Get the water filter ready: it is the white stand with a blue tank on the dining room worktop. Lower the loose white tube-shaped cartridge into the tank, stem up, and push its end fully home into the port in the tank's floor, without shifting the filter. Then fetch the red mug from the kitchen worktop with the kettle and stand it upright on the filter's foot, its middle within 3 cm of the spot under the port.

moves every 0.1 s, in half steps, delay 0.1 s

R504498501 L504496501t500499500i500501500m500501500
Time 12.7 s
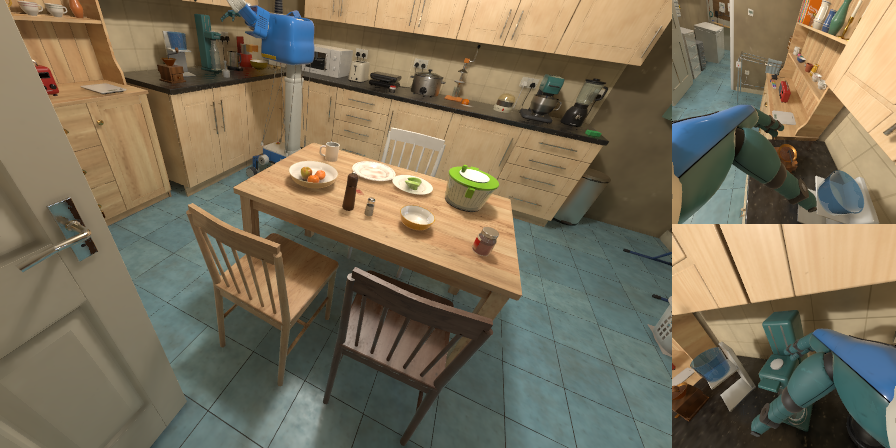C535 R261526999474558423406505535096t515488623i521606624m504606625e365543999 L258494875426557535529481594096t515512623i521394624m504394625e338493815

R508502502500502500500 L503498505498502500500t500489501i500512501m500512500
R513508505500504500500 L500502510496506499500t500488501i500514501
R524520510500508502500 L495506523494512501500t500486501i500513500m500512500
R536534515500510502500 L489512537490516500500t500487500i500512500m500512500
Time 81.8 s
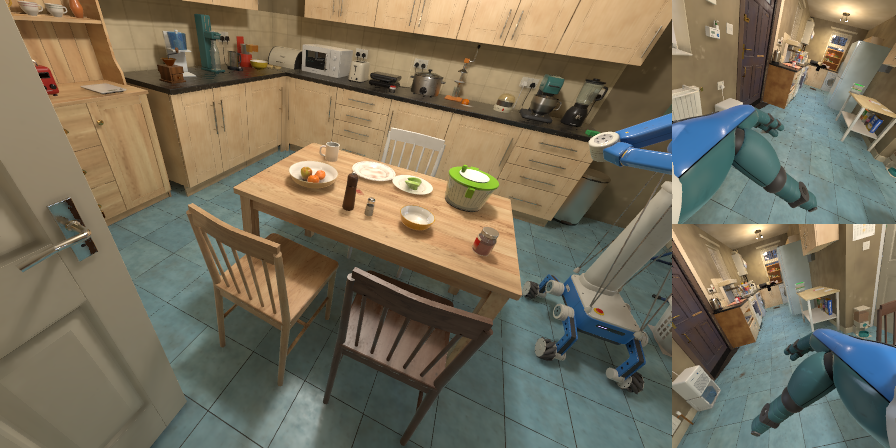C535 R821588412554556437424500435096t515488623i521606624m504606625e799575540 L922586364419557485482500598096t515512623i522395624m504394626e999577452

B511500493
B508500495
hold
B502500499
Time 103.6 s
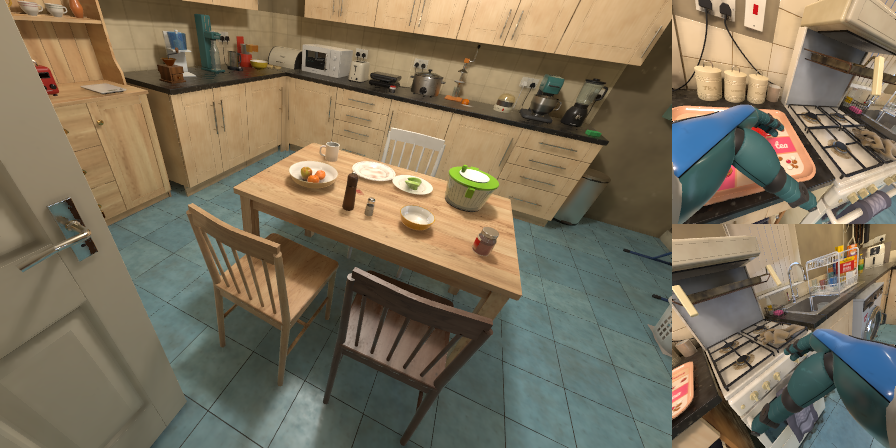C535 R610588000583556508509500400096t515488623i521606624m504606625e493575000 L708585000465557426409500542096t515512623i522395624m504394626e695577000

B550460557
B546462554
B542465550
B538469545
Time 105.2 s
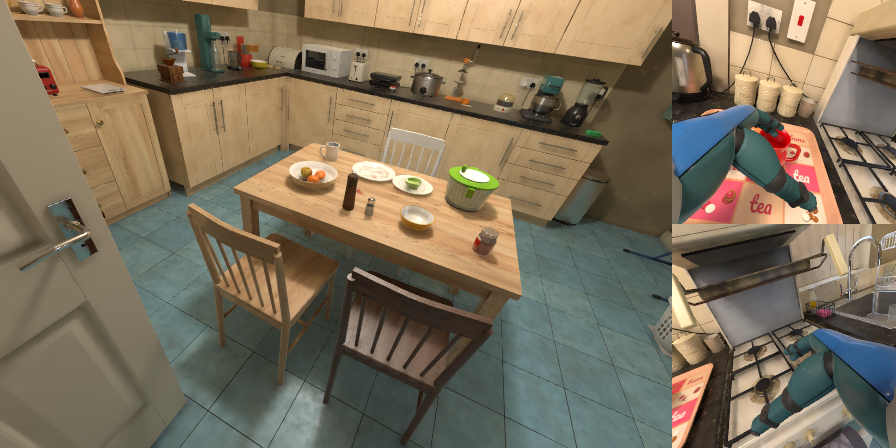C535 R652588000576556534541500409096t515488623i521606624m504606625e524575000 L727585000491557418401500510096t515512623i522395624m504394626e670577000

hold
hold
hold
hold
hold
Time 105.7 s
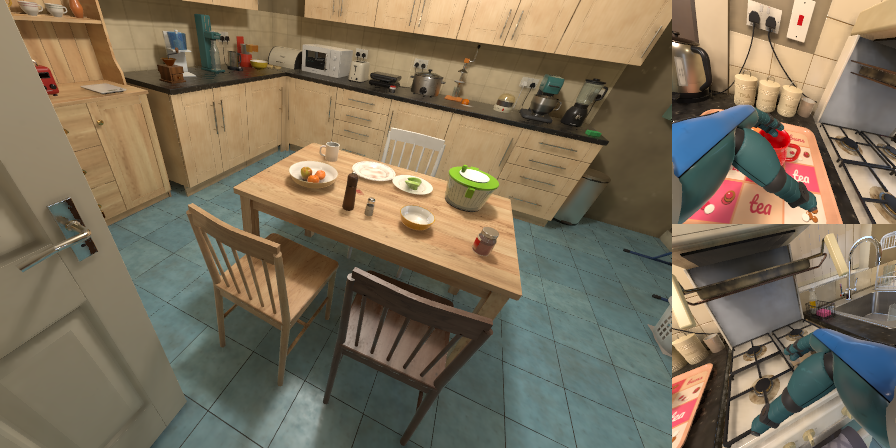C535 R652588000576556534541500409096t515488623i521606624m504606625e523575000 L727585000491557418401500510096t515512623i522395624m504394626e670577000

hold
hold
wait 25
L507498504
L521502509
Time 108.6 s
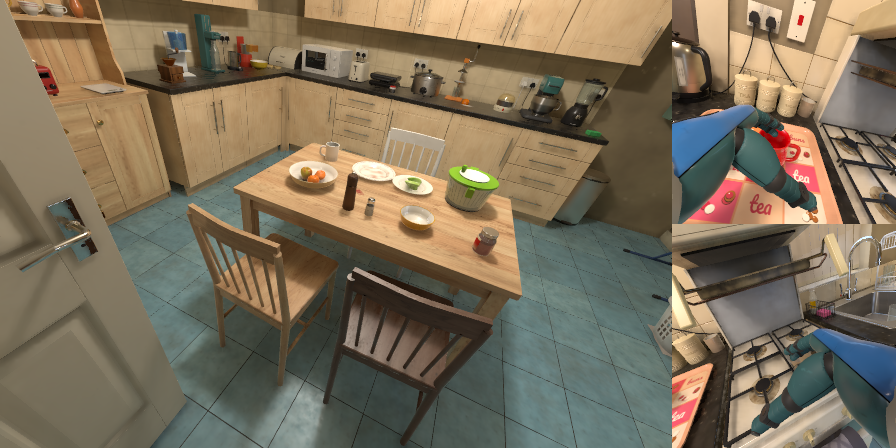C535 R652588000576556534541500409096t515488623i521606624m504606625e524575000 L727585000491557418401500510096t515512623i522395624m504394626e670577000

L540506515502500499500
L557510520504502499500
L576514526504502499500
L589518531504500499500
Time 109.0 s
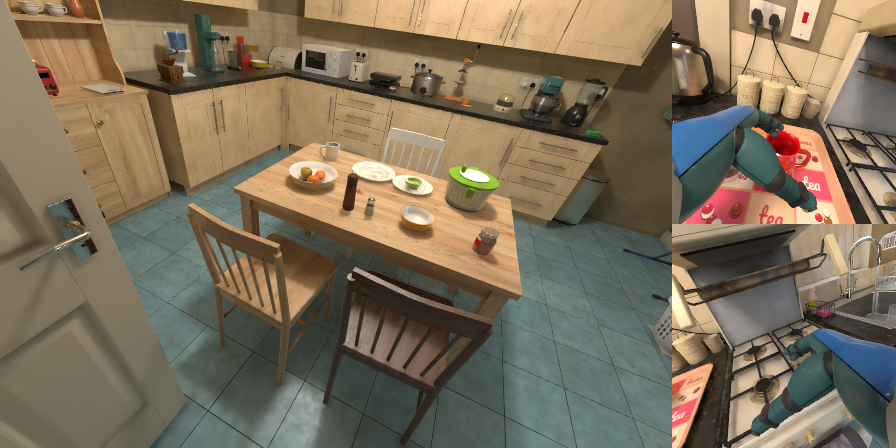C535 R652588000576556534541500409096t515488623i521606624m504606625e524575000 L736588000491559420401500511096t515512623i522395624m504394626e674573000

L585516530504500499500
L572512525504500499500
L551508518
L530504513502500499500
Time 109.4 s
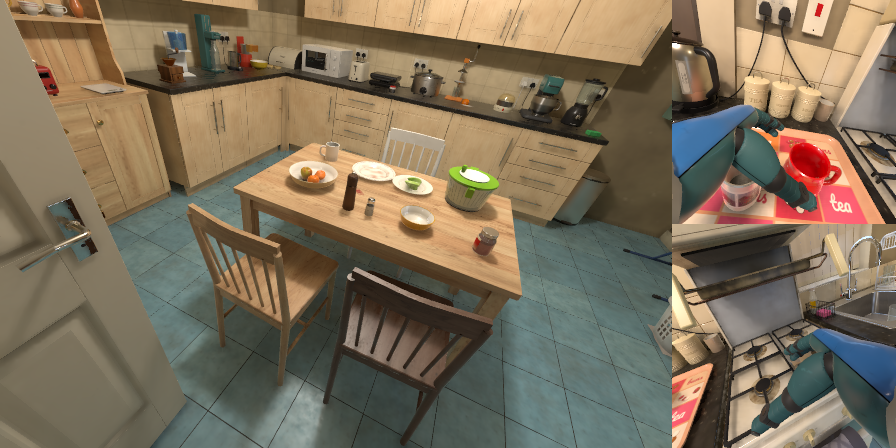C535 R652588000576556534541500409096t515488623i521606624m504606625e523575000 L753591000491561421401500512096t515512623i522395624m504394626e683564000

L513500507
hold
hold
hold
hold
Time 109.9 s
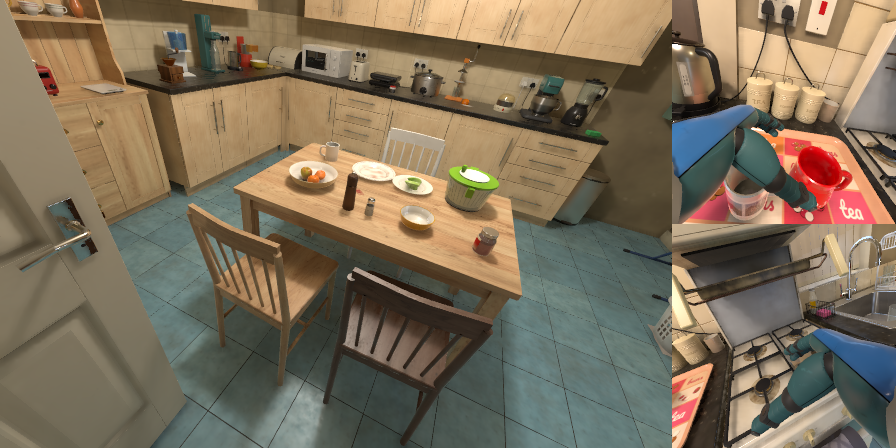C535 R652588000576556534541500409096t515488623i521606624m504606625e523575000 L756592000491562422401500512096t515512623i522395624m504394626e685562000

hold
L496496499
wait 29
L496504493
L494512482
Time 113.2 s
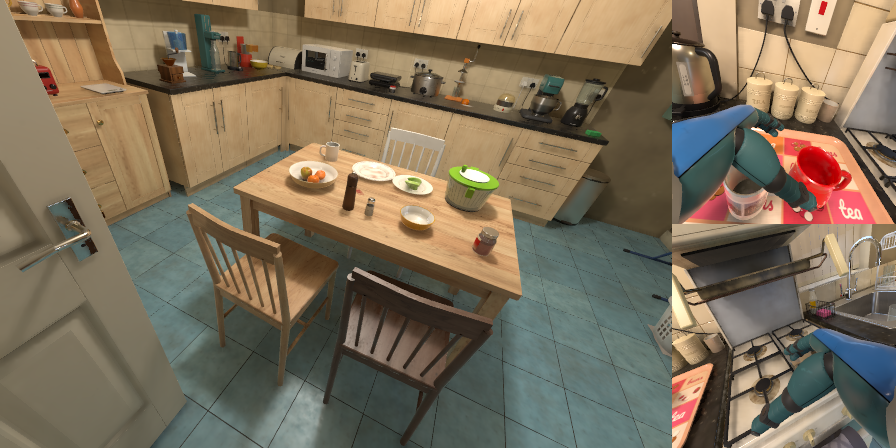C535 R652588000576556534541500409096t515488623i521606624m504606625e523575000 L755592000491561422401500512096t515512623i522395624m504394626e685562000

L493524470
L493534459
L491542453
L491546451
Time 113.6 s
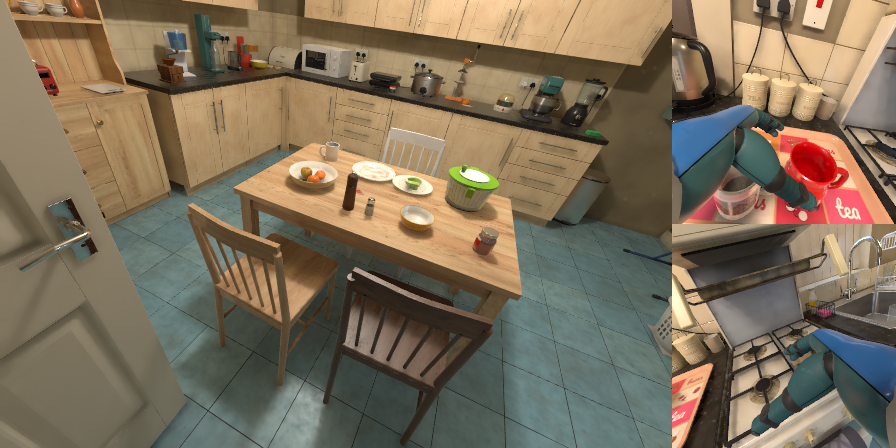C535 R652588000576556534541500409096t515488623i521606624m504606625e523575000 L755597000491561422401500512096t515512623i522395624m504394626e685568000

L490542455
L493536461502500500500
L493528468
L494520474500500500500
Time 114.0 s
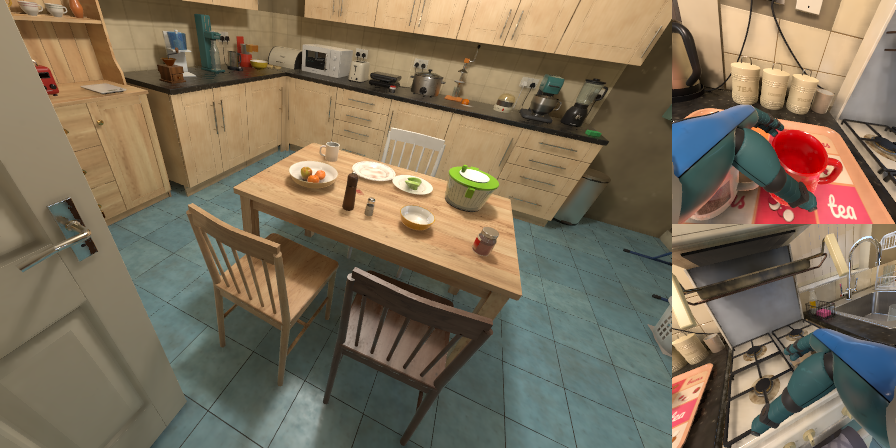C535 R652588000576556534541500409096t515488623i521606624m504606625e523575000 L754606000491562422401500512096t515512623i522395624m504394626e685576000

L495512485
L496506491
hold
L498498500
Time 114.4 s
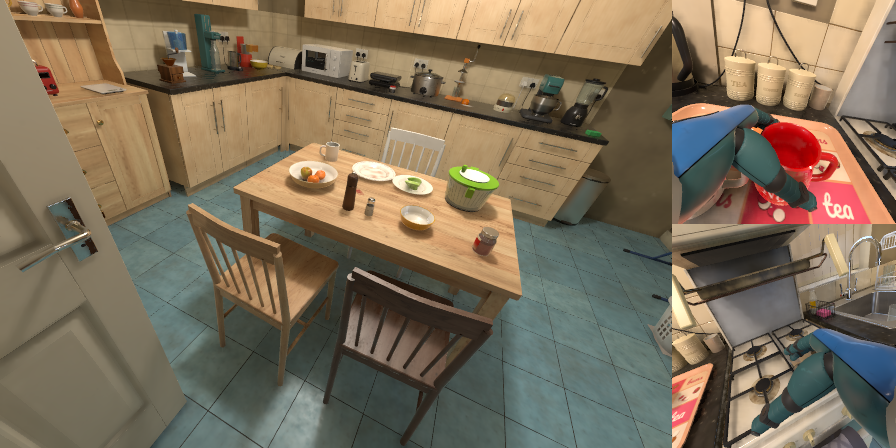C535 R652588000576556534541500409096t515488623i521606624m504606625e523575000 L753609000491562422401500512096t515512623i522395624m504394626e685579000

hold
Lt500482502i499517502m500512500
hold
Lt500485501i500505501m500510499
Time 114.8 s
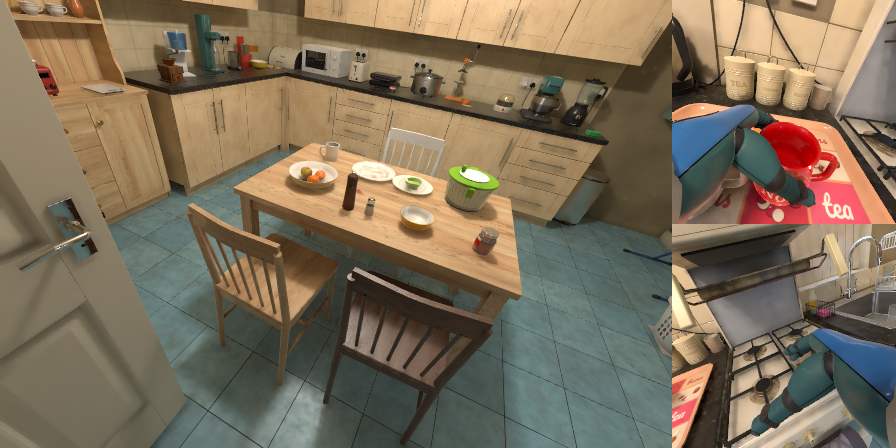C535 R652588000576556534541500409096t515488623i521606624m504606625e523575000 L753609000491562422401500512086t515503624i521404625m504401626e685579000

Lt499500500i500494500m500511500
Lt500495501i500504501m500501500
Lt500484501i500516501m500503500
Lt501471499i500520500m500505500
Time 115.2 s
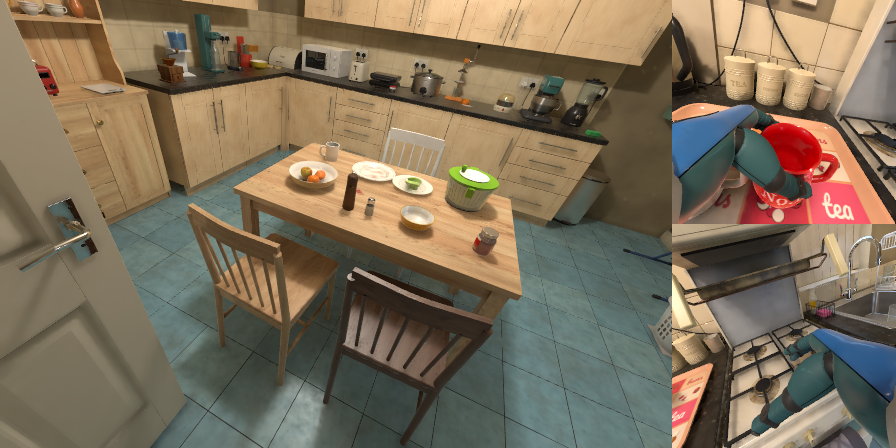C535 R652588000576556534541500409096t515488623i521606624m504606625e523575000 L753609000491562422401500512079t515500625i521406626m504405626e685579000

Lt501470498m500508500
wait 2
Lt500472498
hold
L500496502
L501496502
hold
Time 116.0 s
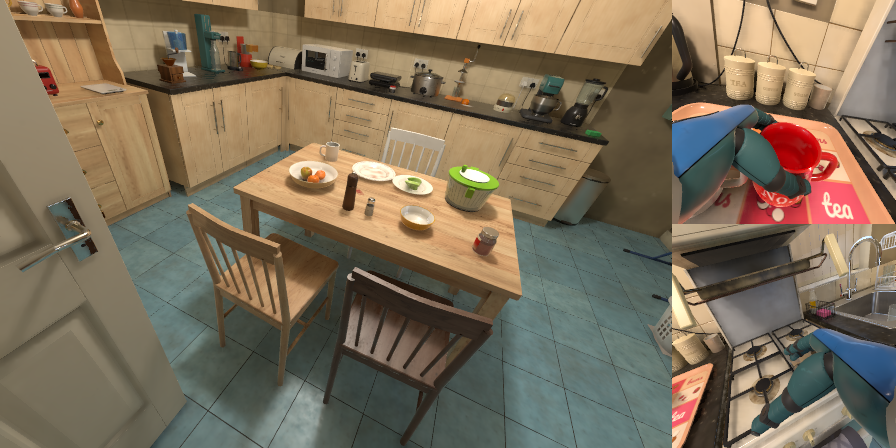C535 R652588000576556534541500409096t515488623i521606624m504606625e523575000 L753609000490562422401499512076t516498625i521409626m504405626e685579000

hold
hold
L498488500
L497480497
L497460495
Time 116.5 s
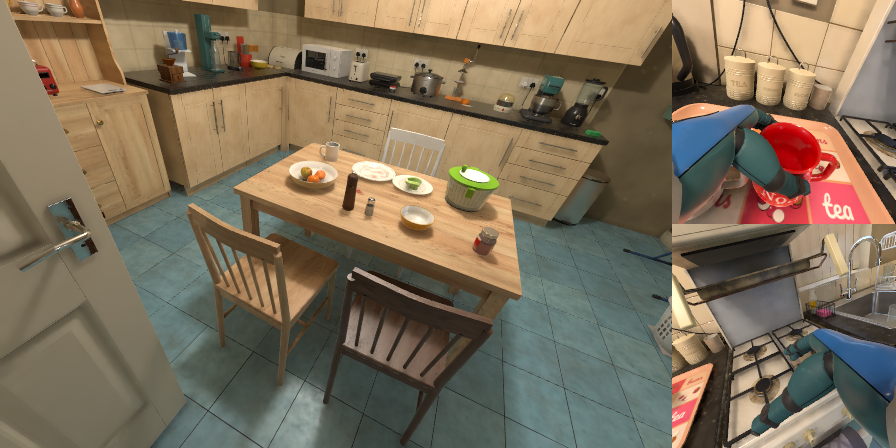C535 R652588000576556534541500409096t515488623i521606624m504606625e523575000 L753609000490562422401500512076t514497625i521409626m504405626e685579000

L495444495
L495420495
L491410494e518482500
L482408498
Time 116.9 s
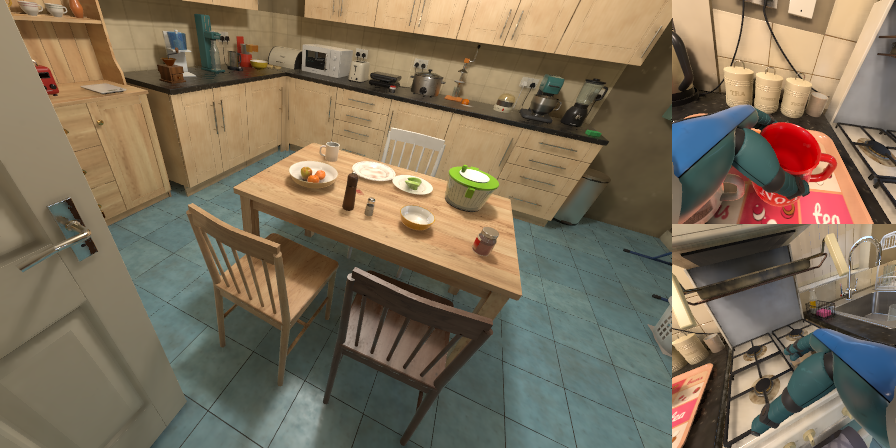C535 R652588000576556534541500409096t515488623i521606624m504606625e523575000 L753597000491562422401500512076t514497625i521409626m504405626e687577000

L468416505500502500500t504473498i499515500m500509499
L447430516500504500500
L428446526500506500500
L418466532500506500500
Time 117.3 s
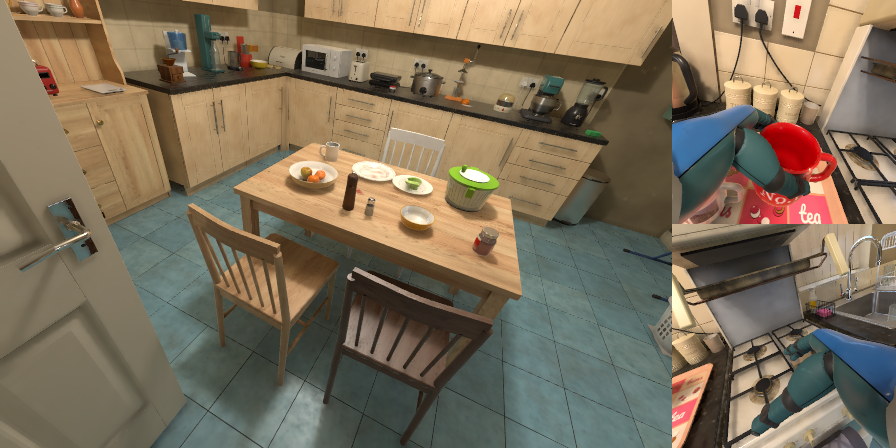C535 R652588000576556534541500409096t515488623i521606624m504606625e523575000 L746583000490562422401500513075t515497625i521409626m504405625e689573000

L421476531498506500500
L437486524
L458490515500504500500
L480494508
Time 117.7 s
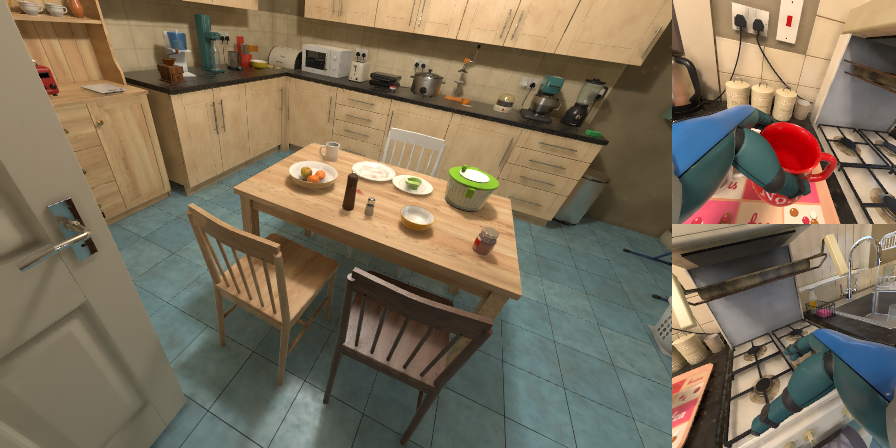C535 R652588000576556534541500409096t515488623i521606624m504606625e523575000 L731579000487562422401500516075t515497625i521409626m504405625e682571000

hold
hold
hold
hold
hold
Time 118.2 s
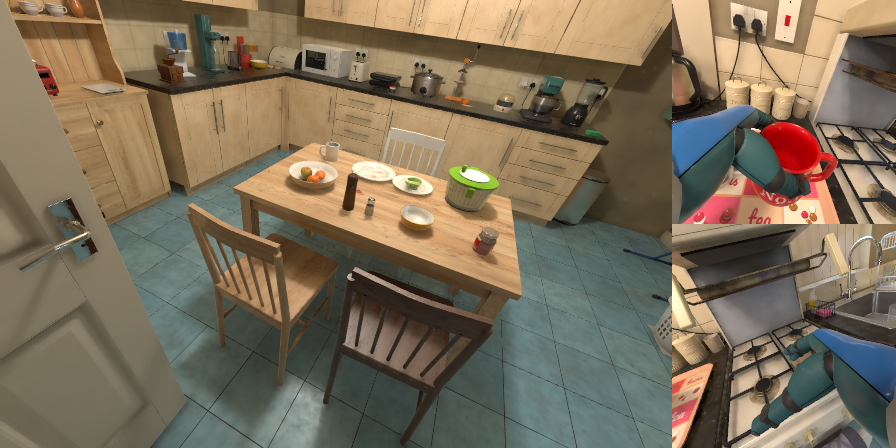C535 R652588000576556534541500409096t515488623i521606624m504606625e523575000 L730579000486562423401500517075t515497625i521409626m504405625e682570000

hold
L496496501
hold
hold
L498496501
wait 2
B500501501
B500502506
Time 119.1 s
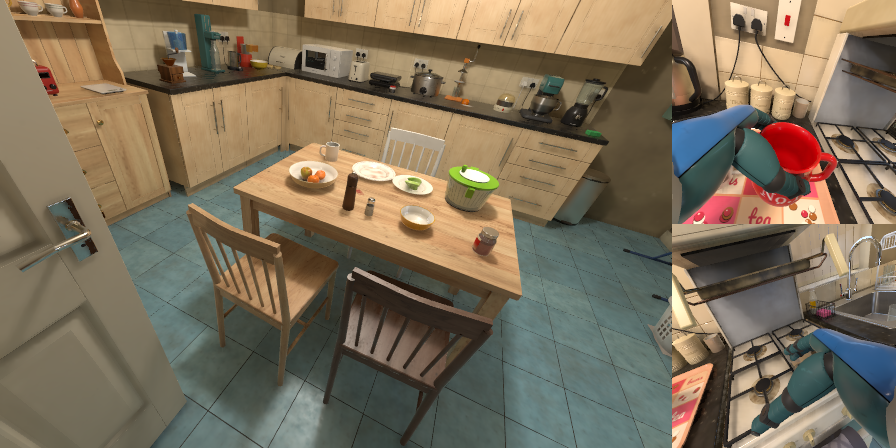C535 R652588000576556534541500409096t515488623i521606624m504606625e523575000 L730579000486562423401500517075t515497625i521409626m504405625e681570000

B500505512
B500508518
B500511525
B499513531
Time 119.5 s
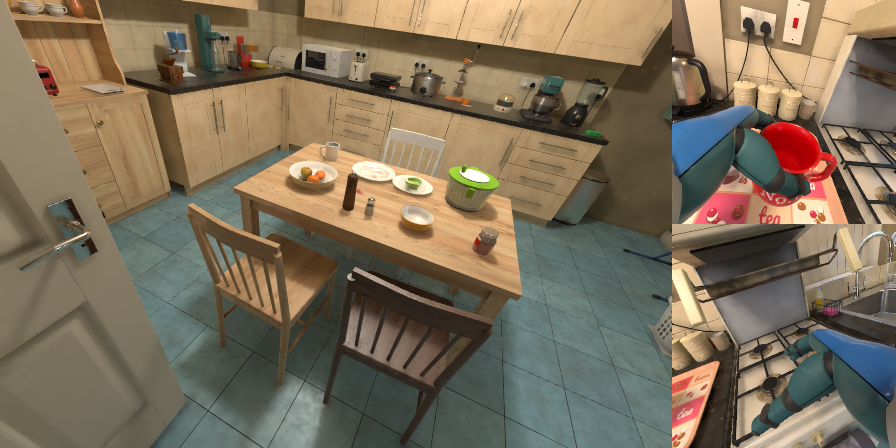C535 R658588000574556537545500411096t515488623i521606624m504606625e528575000 L732579000490562422401500513075t515497625i521409626m504405625e680570000

Li499515500m501509500 B499515537
B499518543
B499520549
B499522554
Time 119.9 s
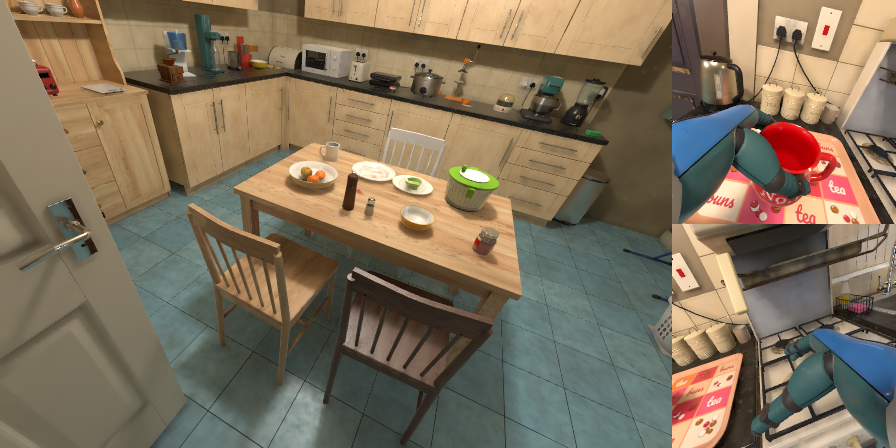C535 R674588000569556546555500416096t515488623i521606624m504606625e542575000 L738579000499562422400500501075t515497625i521409625m504405625e674570000

B499524559
B499527564
B498528568
B498529571
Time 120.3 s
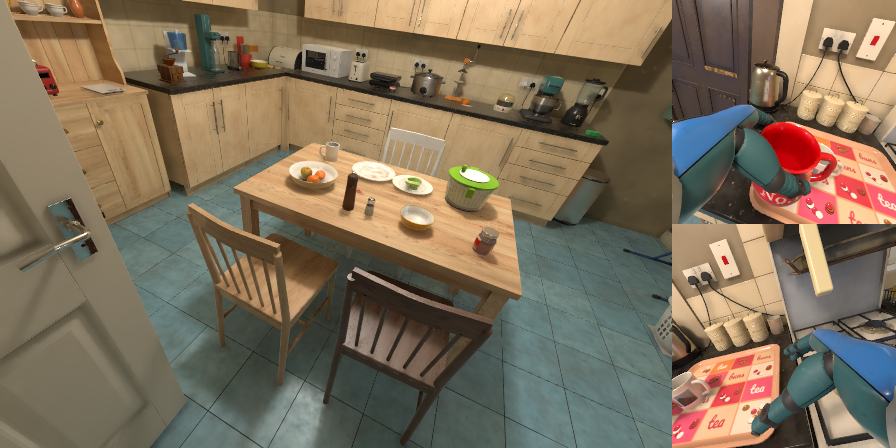C535 R696588000560556557569500427096t515488623i521606624m504606625e566575000 L743579000513562423401500484075t515497625i521409625m504405625e661570000

B498531576
B497533579
B497534580
B497535583
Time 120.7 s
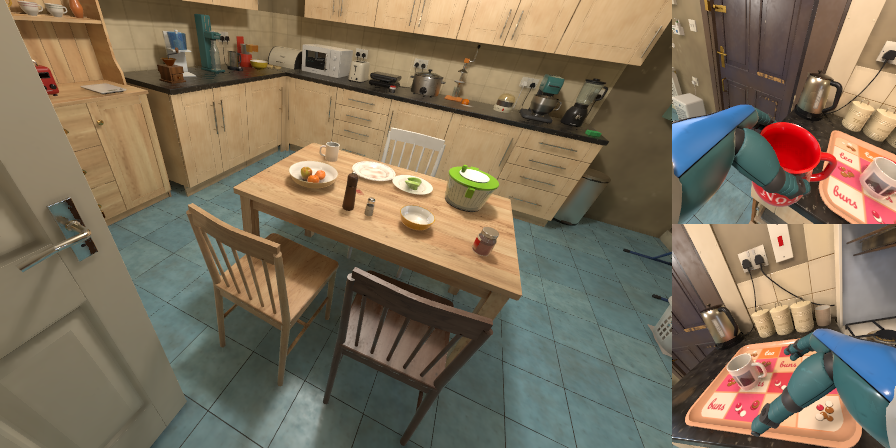C535 R715588000546556569583500445096t515488623i521606624m504606625e594575000 L739579000530562427408500462075t515497625i521409625m504405625e639570000

B497535585
B497535587
B497535587
B497536588
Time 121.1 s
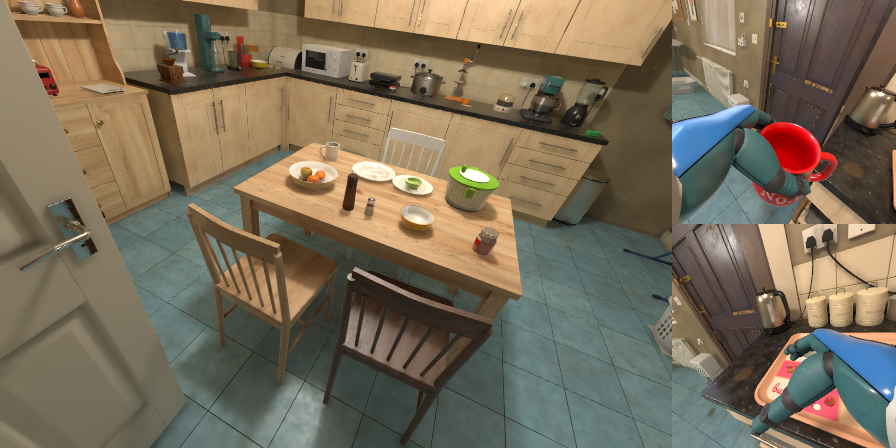C535 R727588000527556578594500467096t515488623i521606624m504606625e624575000 L723579000547562437420500440075t515497625i521409625m504405625e608570000

B497537588
B497536586
B497535585
B497534584
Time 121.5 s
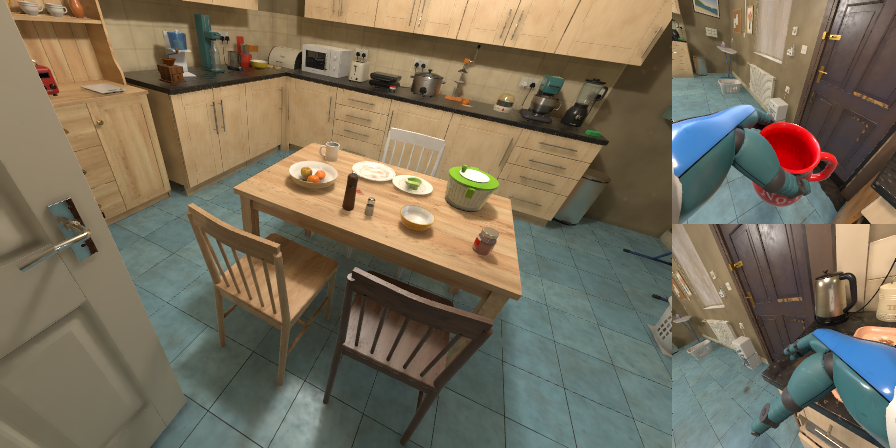C535 R726588000506556583600500493096t515488623i521606624m504606625e649575000 L694579000561562451438500422075t515497625i521409625m504405625e572570000

B497533581
B498532578
B498531576
B498530573
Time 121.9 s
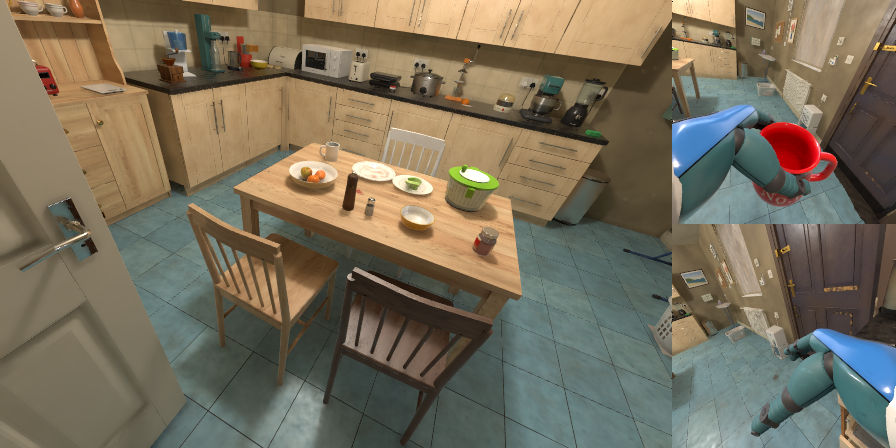C535 R715588000486556582599500516096t515488623i521606624m504606625e666575000 L658579000571562467458500409075t515497625i521409625m504405625e537570000

B498528568
B498527564
B498525559
B499522554
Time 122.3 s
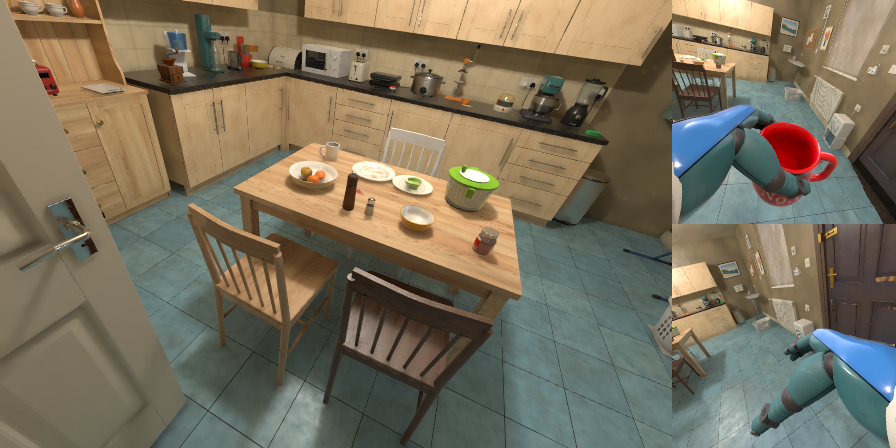C535 R698588000470556577593500536096t515488623i521606624m504606625e675575000 L623579000576562482477500403075t515497625i521409625m504405625e507570000

B499520549
B499518544
B500516538
B500513532
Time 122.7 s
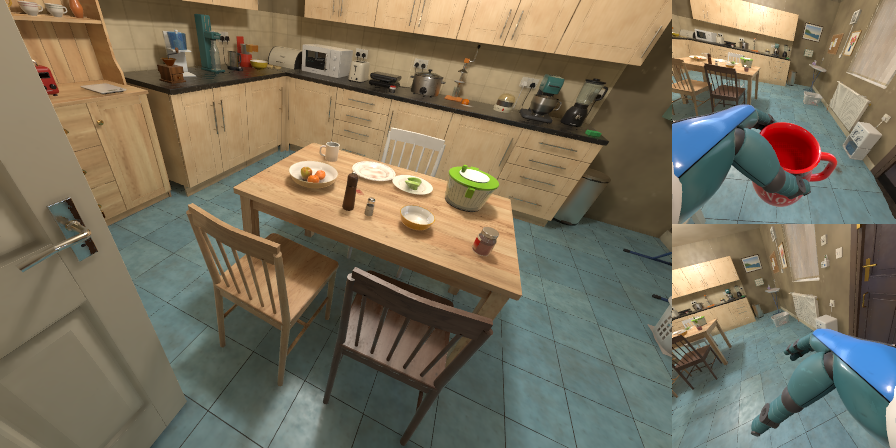C535 R682588000460556572588500548096t515488623i521606624m504606625e678575000 L597579000578562493491500400075t515497625i521409625m504405625e486570000

B500511526
B499508519
B500505512
B500502506
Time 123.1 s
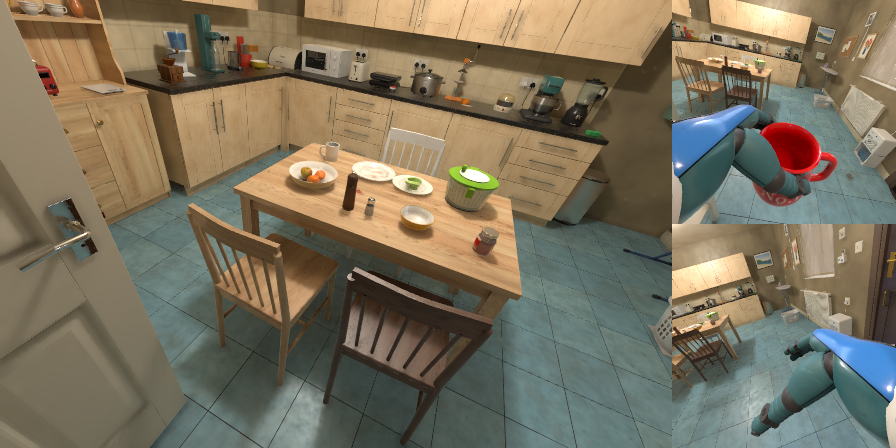C535 R673588000455556569584500554096t515488623i521606624m504606625e678575000 L583579000579562498498500400075t515497625i521409625m504405625e476570000

B501500502
Lt501473499m501509501 B503500500
B507500500
B511500500
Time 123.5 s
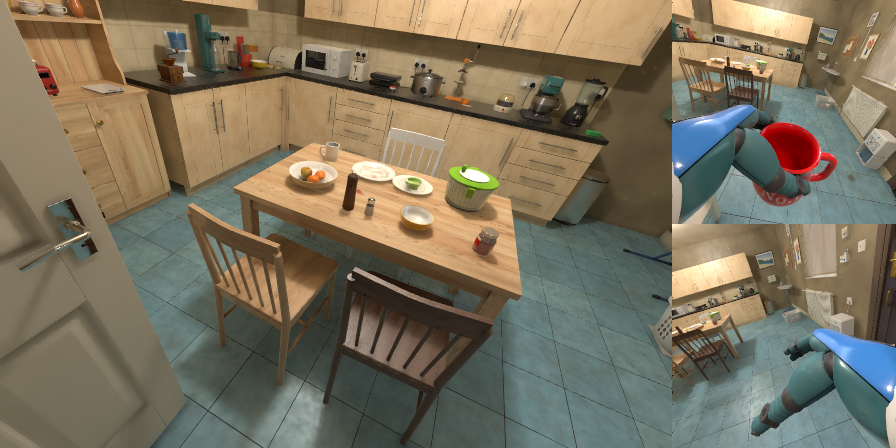C535 R673588000454556569584500555096t515488623i521606624m504606625e678575000 L583579000579562499499500400076t515497625i521409625m504405625e475571000

B515500500
B518501500
B521501501
B525500501
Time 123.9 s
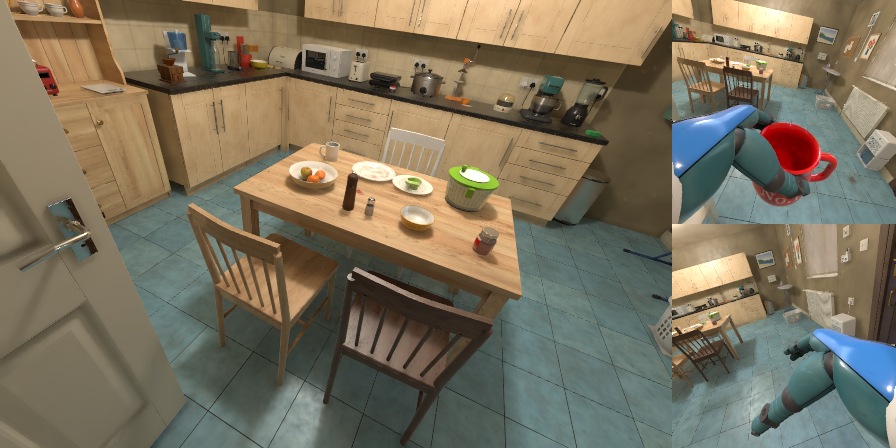C535 R676588000454556569584500555096t515488623i521606624m504606625e681575000 L585579000578562499499500400076t514497625i521409625m504405626e477570000

B528500501
B531500501
Lt503473498 B534501501
B538501501
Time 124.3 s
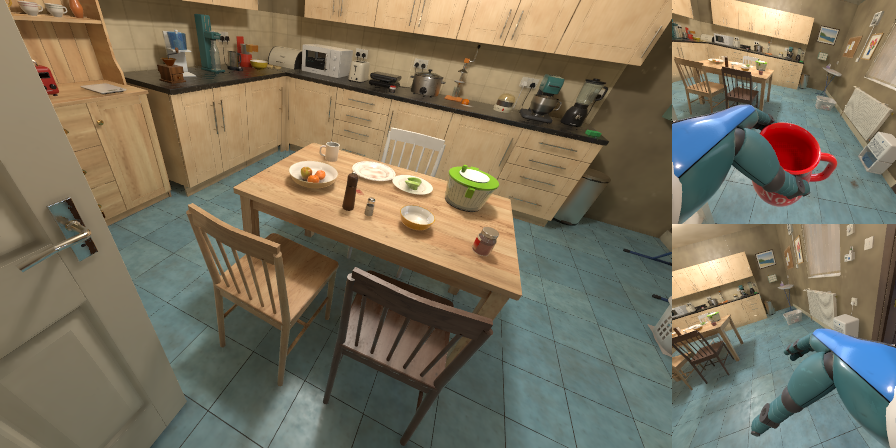C535 R681588000454556569583500555096t515488623i521606624m504606625e687575000 L591579000579562499499500400076t514497625i521409625m504405626e482570000

B541501501
B543500501
B546500502
B549501502
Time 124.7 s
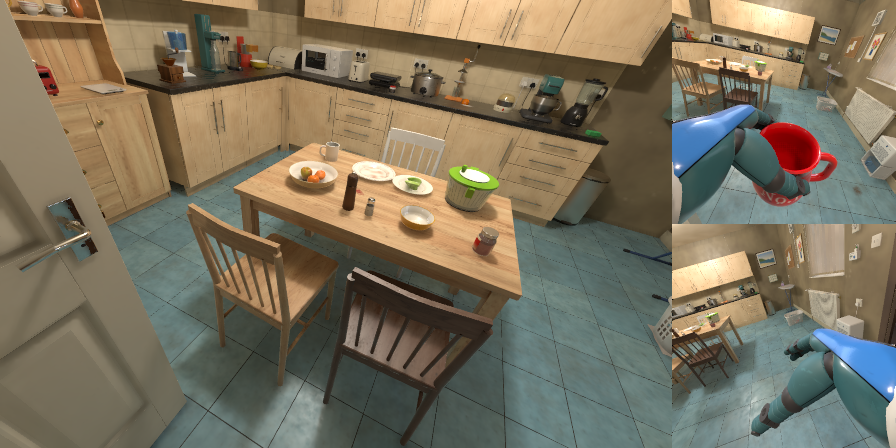C535 R689588000454556569583500556096t515488623i521606624m504606625e695575000 L598579005579562499499500400076t514497625i521409625m504405626e490570000

B552501502
B555501501
B557501502
B560501502
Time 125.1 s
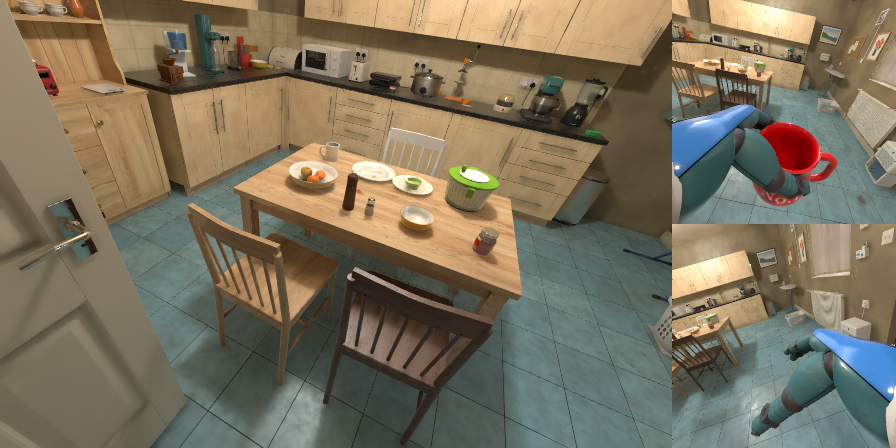C535 R699588000454556569583500556096t515488623i521606624m504606625e705575000 L608579024579562500500500400076t514497625i521409625m504405626e500570000

B562501502
B564501502
B566501502
Lt504473498 B567501502
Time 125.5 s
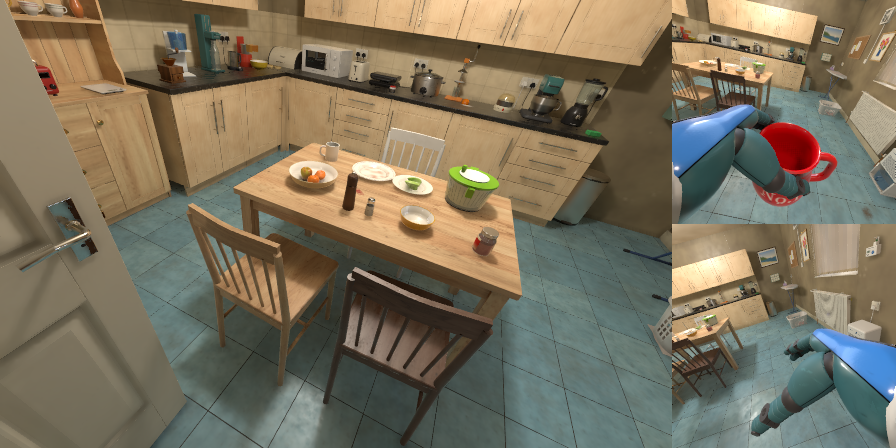C535 R711588000453556568583500557096t515488623i521606624m504606625e717575000 L619579048579562500501500400076t514497625i521409625m504405626e511570000

B569501502
B571501502
B573501503
B574502503
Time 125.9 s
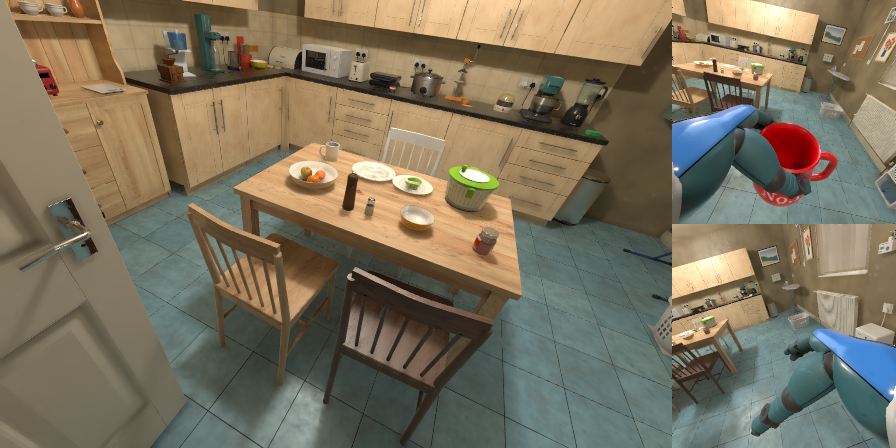C535 R723588013453556568582500557096t515488623i521606624m504606625e731575000 L632579075579562501501500400075t516497625i521408625m504405626e524570002

B575502502
B576501502
B576501503
B577501503
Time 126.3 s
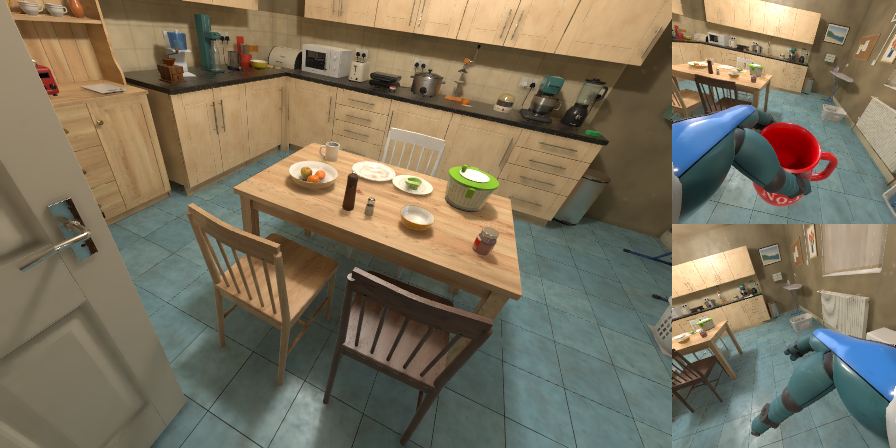C535 R737588043452556568582500558096t515488623i521606624m504606625e745575000 L645579104578562501502500400075t516497625i521408625m504405626e537570030

B579501502
Lt501474498 B578501502
B578502503
B578502503
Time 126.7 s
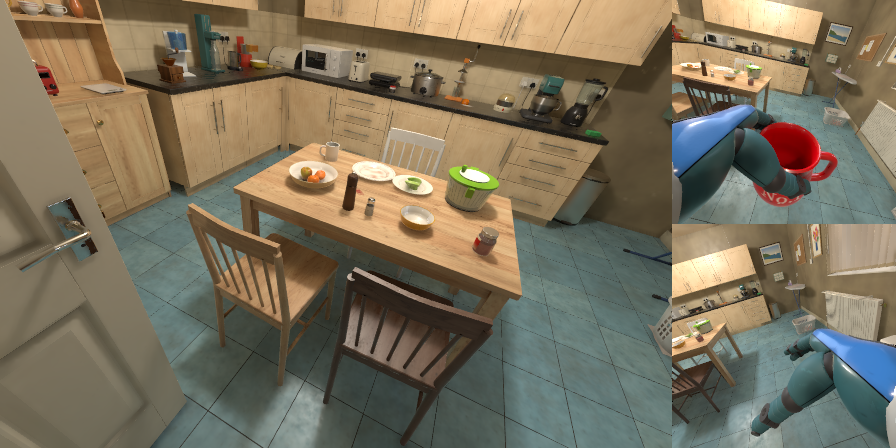C535 R751588073452556567581500558096t515488623i521606624m504606625e760575000 L658579134578562502503500400076t516497625i521409625m504405626e552570059

B579501503
B578501502
B579501502
B577502503
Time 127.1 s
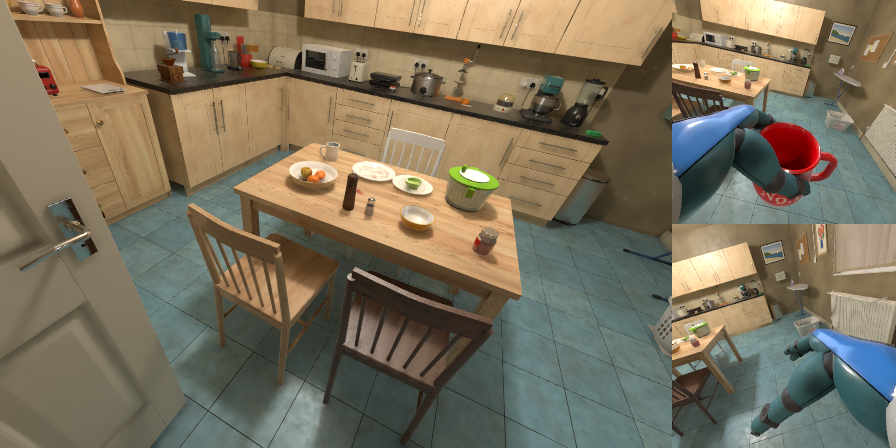C535 R765588104451556567581500559096t515488623i521606624m504606625e775575000 L671579164578562503503500400076t515497624i521409625m504405626e565570089

B576501503
B576501502
B575501502
B573502502
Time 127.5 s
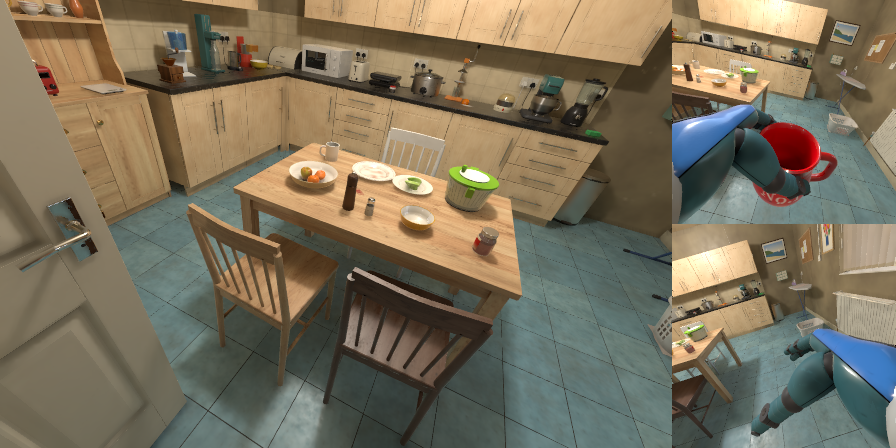C535 R778588134451556567580500559096t515488623i521606624m504606625e789575002 L684579193578562503504500400076t515497624i521409625m504405626e579570118

B572501503
B570501503
B570501502
B568502502
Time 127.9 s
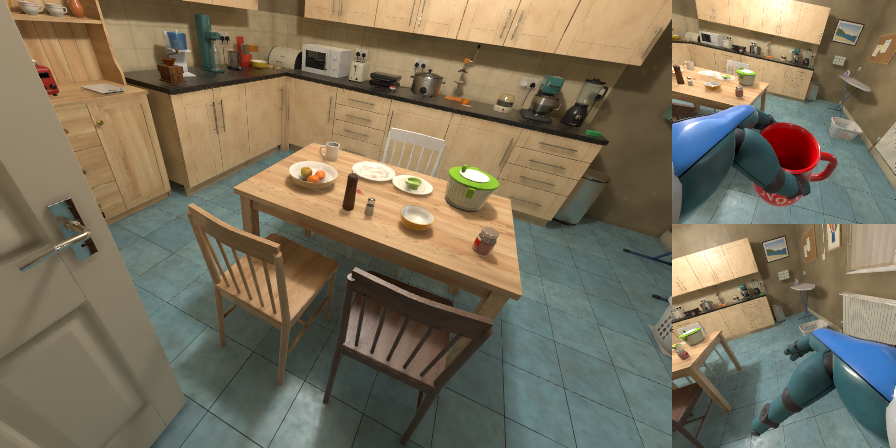C535 R790588163450556566580500560096t515488623i521606624m504606625e802575030 L696579221578562504505500400076t515497624i521409625m504405626e591570145

B565501502
B563501502
B561501502
B559501502
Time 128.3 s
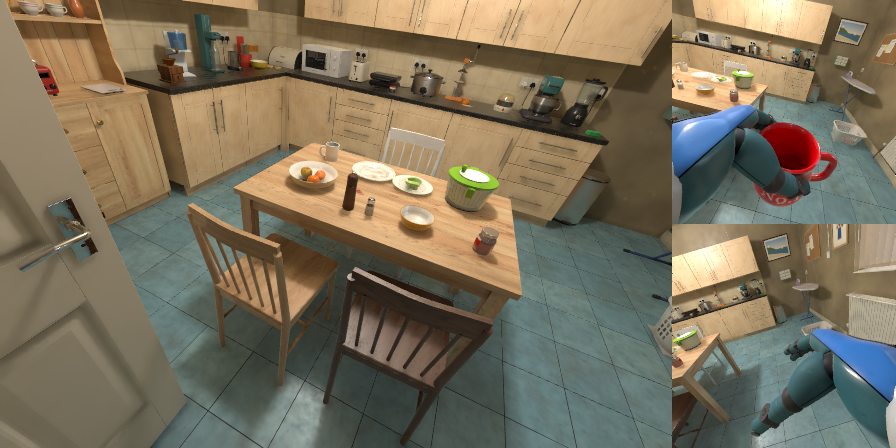C535 R801588189450556566580500561096t515488623i521606624m504606625e814575057 L706579247578562504506500400076t515497624i521409625m504405626e602570170

B557501502
B554501502
B552501502
B549500501
